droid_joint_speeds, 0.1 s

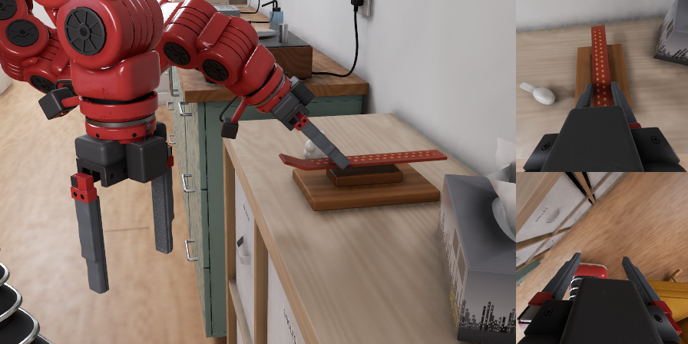R joints 16 33 -15 0 4 -33 14, 716 -109 71, 0 0 -100, 0 -100 0, 80. L joints -32 13 28 19 9 -33 51, 738 295 63, 49 51 -71, 72 -70 0, 35. Torso joints 558. Camera 1109 -462 377, -52 76 -38, 83 56 0

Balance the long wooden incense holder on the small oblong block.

[0.00, 0.00, 0.00, 0.00, 0.00, 0.00, 0.00, 0.00, 0.01, 0.00, 0.00, -0.01, 0.00, 0.02, 0.00, 0.69, 0.000]
